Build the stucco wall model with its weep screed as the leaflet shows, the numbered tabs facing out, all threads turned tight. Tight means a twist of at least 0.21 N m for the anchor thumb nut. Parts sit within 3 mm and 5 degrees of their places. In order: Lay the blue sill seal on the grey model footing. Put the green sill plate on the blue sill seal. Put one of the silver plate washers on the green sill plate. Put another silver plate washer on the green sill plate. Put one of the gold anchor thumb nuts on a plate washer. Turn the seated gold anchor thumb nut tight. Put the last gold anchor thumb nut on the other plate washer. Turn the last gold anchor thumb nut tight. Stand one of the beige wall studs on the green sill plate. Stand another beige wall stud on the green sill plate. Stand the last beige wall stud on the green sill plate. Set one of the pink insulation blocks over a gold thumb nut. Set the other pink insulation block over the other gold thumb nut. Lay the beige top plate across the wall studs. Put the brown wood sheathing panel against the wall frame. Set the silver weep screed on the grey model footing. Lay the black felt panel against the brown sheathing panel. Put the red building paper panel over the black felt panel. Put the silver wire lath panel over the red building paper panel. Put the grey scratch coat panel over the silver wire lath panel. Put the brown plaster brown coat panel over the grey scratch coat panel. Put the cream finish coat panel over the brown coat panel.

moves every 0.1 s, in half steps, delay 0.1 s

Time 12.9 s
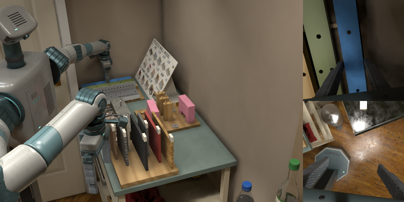C530 R455697468500600500481500402128e407643399 L418784797497600508469492595055e387696716

hold
hold
L497488497
L497472497500500500493
L497456497500500500504
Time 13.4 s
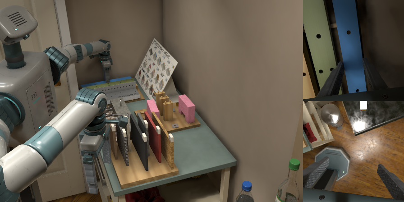C530 R455697468500600500481500402128e407643399 L418784797497600507469492595049e388696716

L500444494
L508438478500504500500
L519434453500508500500e430486499
L530428428500516500500e416490494
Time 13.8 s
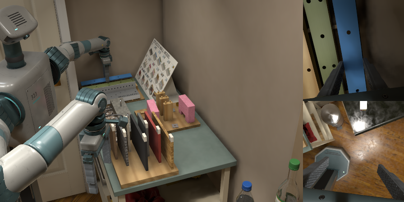C530 R455697468500600500481500402128e407643399 L418777796497600507469492595049e383693716

L538422409498528499500e414490490
L541420399497538500500e427488490
L544422393497548500500
L544428393496552502500
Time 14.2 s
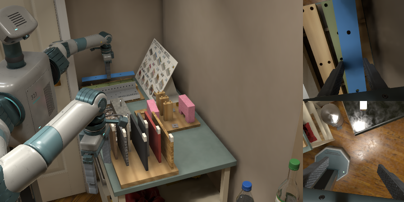C530 R455697468500600500481500402128e407643399 L424766784498600508480491598049e369691715

L542434392494554500500
L542442389494554500500e468490494
L540452385496554499500e470496493
L541466380496554499500e475502492
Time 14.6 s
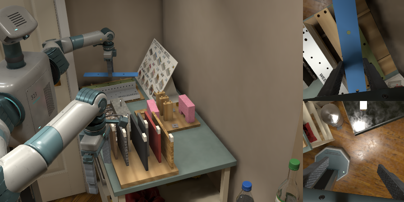C530 R455697468500600500481500402128e407643399 L431756768499600507508493599049e362688714

L541478377496554499500e480502493
L542490376496554499500e488504495
L544496374496554499500e494504498
L545498376497554497500e503502500
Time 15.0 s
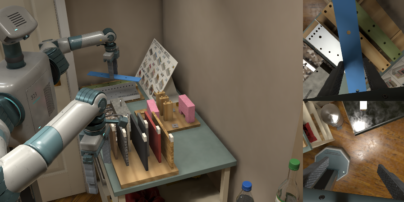C530 R455697468500600500481500402128e407643399 L437752750501600506535494593049e358688713

L548496375498556499500e510500503
L547496374498556499500e516498506
L544496374498556499500e522494508
L539498373498554499500e525496508
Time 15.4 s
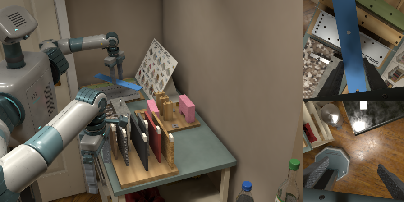C530 R455697468500600500481500402128e407643399 L445752732503600506561494579049e359689713

L537502374498554499500e526494509
L532504373498554499500e531494510
L528508371500554497500e533492510
L522512366500550497500e535492511
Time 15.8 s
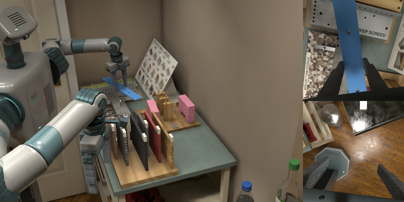C530 R455697468500600500481500402128e407643399 L451752713505600505581493559049e362688715

L519516361500546497500e546488513
L513518367498536499500e552492513
L509516384498524499500
L503518416497514500500
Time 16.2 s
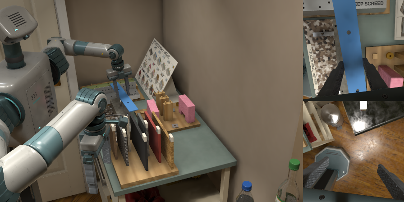C530 R455697468500600500481500402128e407643399 L454755692507600504593492536049e369686716

L500524450
L498524477
hold
hold
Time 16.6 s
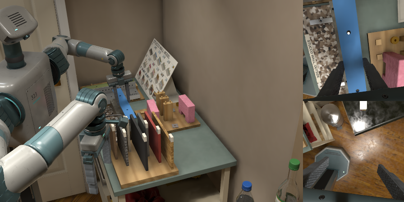C530 R455697468500600500481500402128e407643399 L455758682507600502595493531049e374685718

hold
hold
hold
L498504499
L500510500
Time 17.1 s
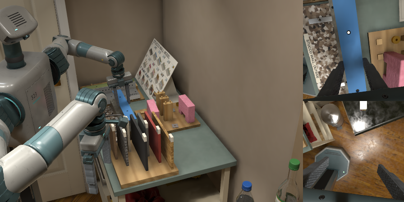C530 R455697468500600500481500402128e407643399 L455759682507600502595493531049e374685718

L500520500
L500526500501498498500
L498532499
L497534497e516480506
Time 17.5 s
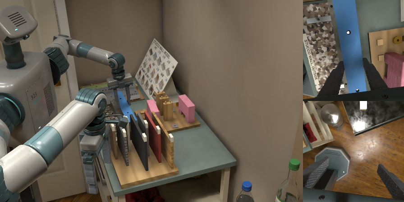C530 R455697468500600500481500402128e407643399 L455763682507600502595492531049e375684718

L497526497501500498500
hold
L497506500
hold
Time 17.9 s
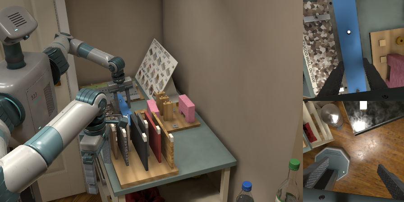C530 R455697468500600500481500402128e407643399 L455767681508600503595492532049e376682718

hold
hold
L498510499
L498522499e517484504
L497532500e523474507
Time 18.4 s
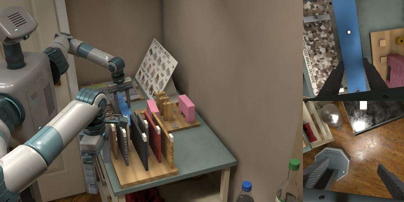C530 R455697468500600500481500402128e407643399 L455767682508600503595492532049e376682719

L497534500
L497526500
hold
hold
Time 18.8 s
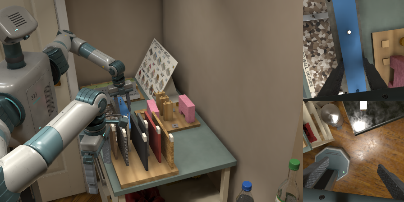C530 R455697468500600500481500402128e407643399 L455772682508600503595492532049e379679719

hold
hold
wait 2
L497498500501500498510
hold
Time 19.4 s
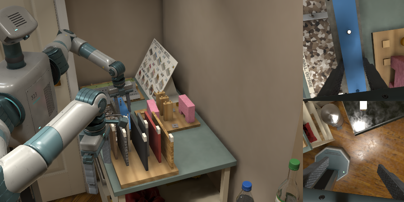C530 R455697468500600500481500402128e407643399 L455773682508600503595492531049e380678719

hold
hold
L496494499
L498482499e504490501
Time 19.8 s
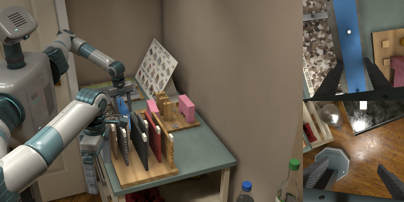C530 R455697468500600500481500402128e407643399 L455773682508600503594491531059e379679719

L496472507e499480502
L491470523500498500500e483474501
L481470550499492502496e456486496
L471468580499482502500e430496490
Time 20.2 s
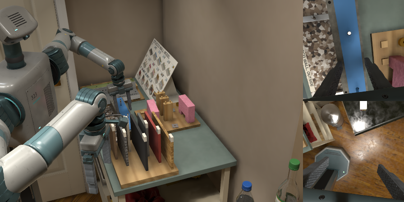C530 R455697468500600500481500402128e407643399 L455770683508600503594491532059e378676720

L461464601497470500500e412506483
L458464608497460500500e416506481
L457466606497452500500e426504482
L459470601496450502500e440504484
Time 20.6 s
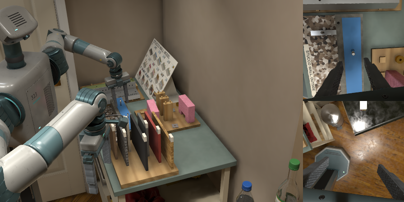C530 R455697468500600500481500402128e407643399 L449765698507600503588492546055e363676717

L460472600496448502500e448504484
L460472600497448503500e456502487
L457474600499446502500e459502486
L457476600499446502500e468502488
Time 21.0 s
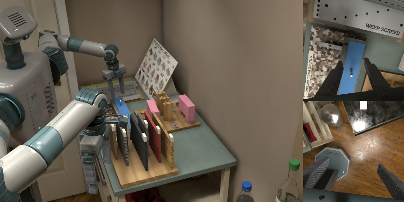C530 R455697468500600500481500402128e407643399 L444761712506600502575494566055e357677715

L456482599499448502500e472504489
L457484600499448502500e481506492
L460488603499448502500
L466492605499448502500
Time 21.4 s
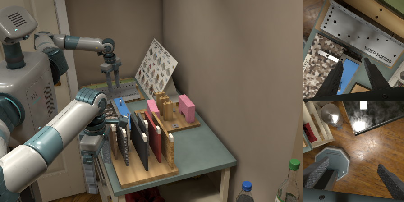C530 R455697468500600500481500402128e407643399 L438758727504600502554496584055e352678713

L469496605499448502500e510502503
L472500607499448502500e516502506
L473504606499448502500e526506509
L473508606499448502500e531506510
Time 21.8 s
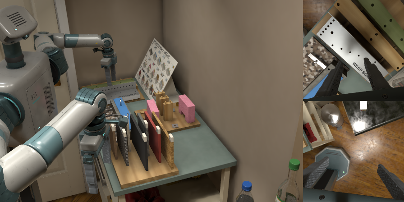C530 R455697468500600500481500402128e407643399 L433757743503600501529498596055e353678713

L472512604500448503500e535508511
L470518603500446503500e538508511
L467524603500448503500e545512512
L467532603500448503500
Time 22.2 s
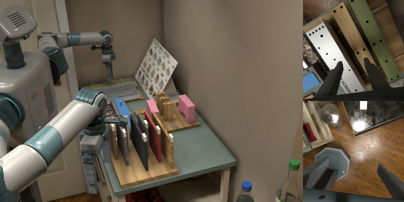C530 R455697468500600500481500402128e407643399 L429759760501600500501500600055e358679715

L465546599500454503500
L468566591502462501500
L473574572502474501500
L482570545503484500500e544532504
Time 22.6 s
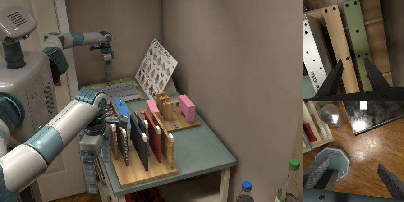C530 R455697468500600500481500402128e407643399 L425766775500600499475501597055e366681717

L492550522e526524501
L496528507e511518499
hold
hold
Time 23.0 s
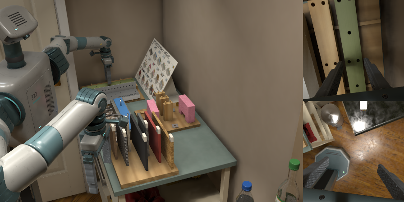C530 R455697468500600500481500402128e407643399 L423776781500600500469500595055e372685717

hold
hold
L498514499
L498528499
L498542499500502500500
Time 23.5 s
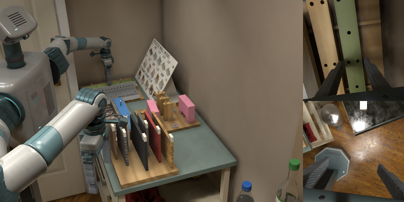C530 R455697468500600500481500402128e407643399 L423776781500600500469500595055e372686717

L500544497
L498532499
hold
hold
